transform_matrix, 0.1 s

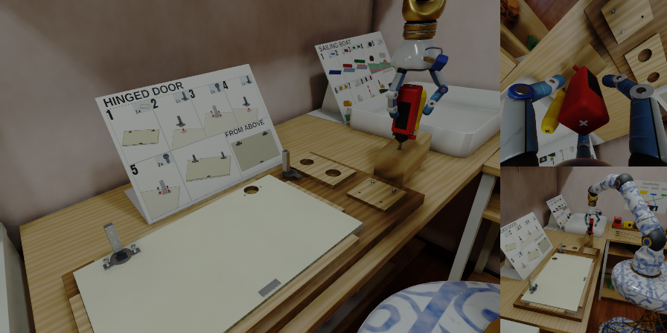R 422 -435 176, 0 -1 -100, 93 36 0, 65, tips 0 -40 146, 35 20 147, -35 20 147. Base. Camera 136 256 416, 69 -54 -48, -65 -76 -9
matrix: -0.359 0.933 -0.001 0.422 0.933 0.359 -0.007 -0.435 -0.006 -0.003 -1.000 0.176; gripper: 0.065; thumb: 0.000 -0.040 0.146; index: 0.035 0.020 0.147; middle: -0.035 0.020 0.147
base: 0.000 0.000 0.000

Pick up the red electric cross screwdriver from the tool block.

matrix: -0.359 0.933 0.001 0.423 0.933 0.359 -0.009 -0.435 -0.009 -0.003 -1.000 0.160; gripper: 0.067; thumb: 0.000 -0.041 0.146; index: 0.036 0.021 0.147; middle: -0.036 0.021 0.147
